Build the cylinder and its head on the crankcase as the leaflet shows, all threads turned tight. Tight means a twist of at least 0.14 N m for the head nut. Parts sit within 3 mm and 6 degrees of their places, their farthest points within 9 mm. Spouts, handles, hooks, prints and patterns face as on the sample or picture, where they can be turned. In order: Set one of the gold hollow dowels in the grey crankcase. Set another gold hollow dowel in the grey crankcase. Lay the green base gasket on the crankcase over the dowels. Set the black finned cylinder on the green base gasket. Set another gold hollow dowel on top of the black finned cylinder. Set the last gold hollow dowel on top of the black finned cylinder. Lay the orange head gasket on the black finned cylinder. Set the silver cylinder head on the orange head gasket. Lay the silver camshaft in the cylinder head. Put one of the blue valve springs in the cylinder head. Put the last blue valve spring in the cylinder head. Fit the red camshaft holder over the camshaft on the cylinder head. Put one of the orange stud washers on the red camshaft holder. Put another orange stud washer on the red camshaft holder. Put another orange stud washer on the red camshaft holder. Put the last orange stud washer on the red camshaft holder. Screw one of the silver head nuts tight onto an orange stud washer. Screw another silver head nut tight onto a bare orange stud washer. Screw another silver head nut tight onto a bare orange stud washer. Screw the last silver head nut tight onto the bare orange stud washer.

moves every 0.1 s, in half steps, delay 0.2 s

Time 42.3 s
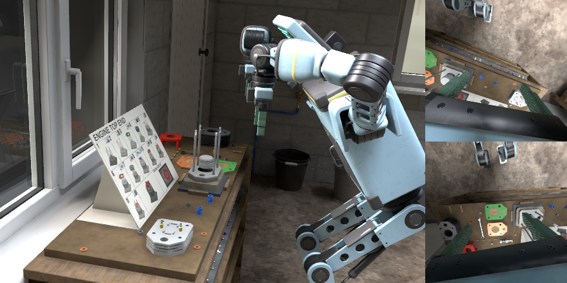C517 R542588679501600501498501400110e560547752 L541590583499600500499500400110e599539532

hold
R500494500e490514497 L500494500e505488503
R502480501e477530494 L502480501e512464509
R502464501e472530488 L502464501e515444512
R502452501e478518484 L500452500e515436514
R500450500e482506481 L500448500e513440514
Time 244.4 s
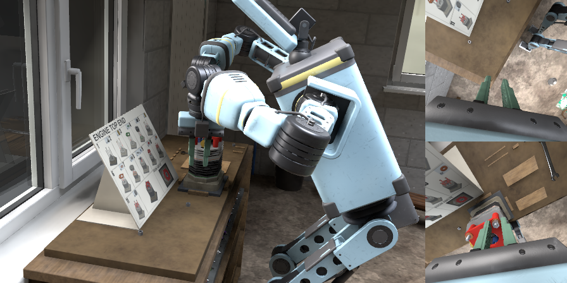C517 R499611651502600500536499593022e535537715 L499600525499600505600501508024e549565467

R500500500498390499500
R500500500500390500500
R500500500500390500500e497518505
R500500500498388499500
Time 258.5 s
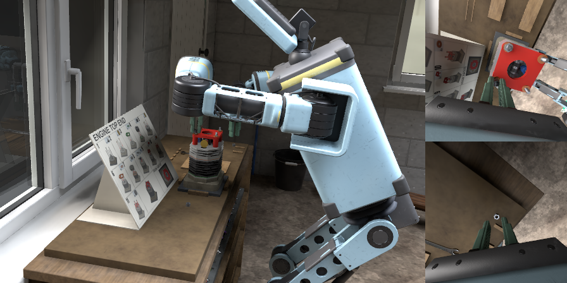C517 R537648758501600501580499560025e610572753 L493610633499600500598501480012e491563556

L499504502501612498500
L499504502499610498500
L499504502499612498500
L499504502501612498500e500500500
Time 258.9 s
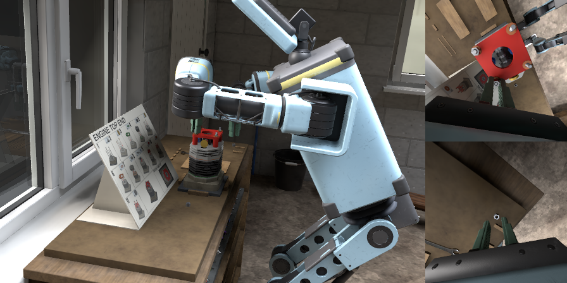C517 R537648758501600501580499560025e610572753 L493610633499600500551500414012e491564556

L498504501500612500500
L498504501498612499500
L498504501498610499500
L499502502498610499500
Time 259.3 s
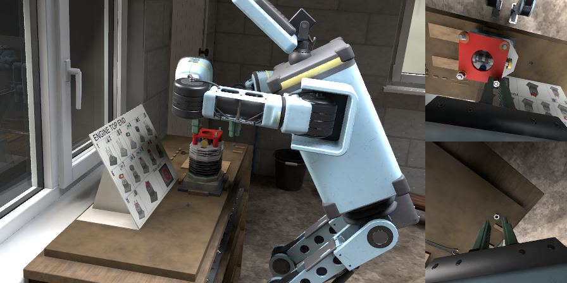C517 R537648758501600501580499560025e610572753 L493610633499600500470499405012e491564556

L499502502499602498500
L499502502499586498510
L498502501500550500500
L499502502500518500500
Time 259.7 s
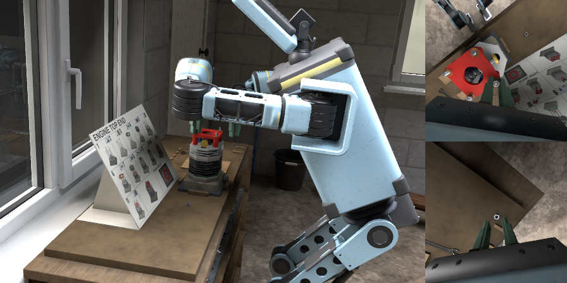C517 R537648758501600501580499560025e610572753 L493610633500600499412499453012e491565557

hold
L500500500500492500500
L500500500500454500500
L500500500500412500500
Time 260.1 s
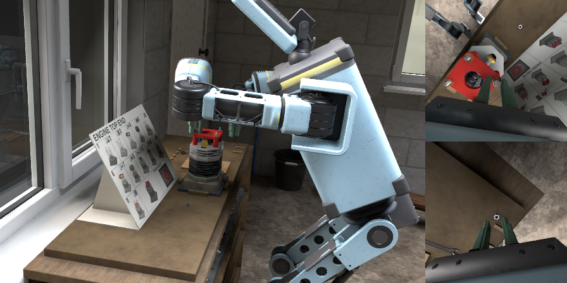C517 R537648758501600501580499560025e610572753 L493611633500600499406499465022e491566557

L500500500499394502500
L500500500499390502500
L500500500502390501500e500492494
L500500500502390501500
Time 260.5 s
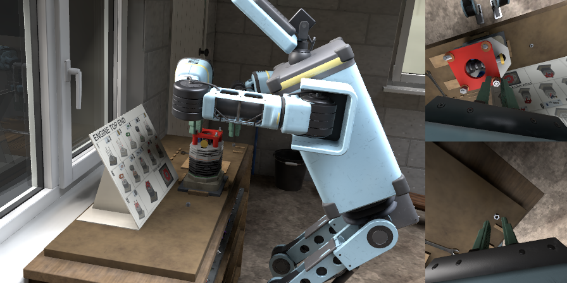C517 R537648758501600501580499560025e610572753 L493611633499600499446499416022e491566557

L501500498499390502500
L500500500500390500500
L500500500500388500500
L500500500500388500500
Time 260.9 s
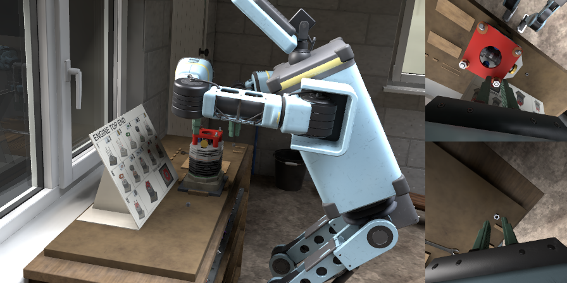C517 R537648758501600501580499560025e610572753 L493611633499600499526499403022e491564557

L500500500501390502500
L500500500501390502500
L500500500500390500500
L500500500500390500500
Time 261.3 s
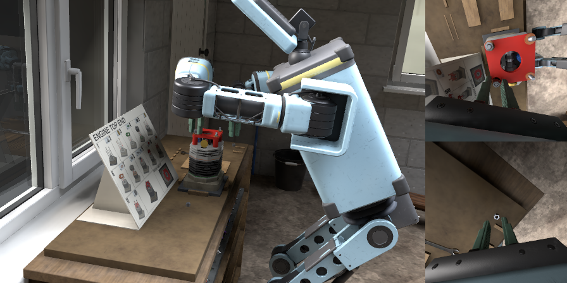C517 R537648758501600501580499560025e610572753 L493611633499600500589501454022e491564556

L500500500500390500500
L500500500500390500500e501490498
L500500500499388502500
L500500500499390502500
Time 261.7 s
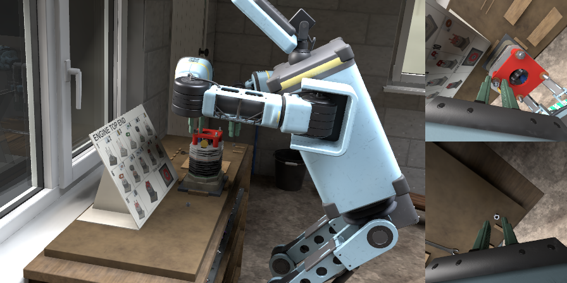C517 R537648758501600501580499560025e610572753 L493611633500600499594500535022e491563556

L500500500501390502500
L498500499502390501500
L500500500500390500500
L500500500500390500500
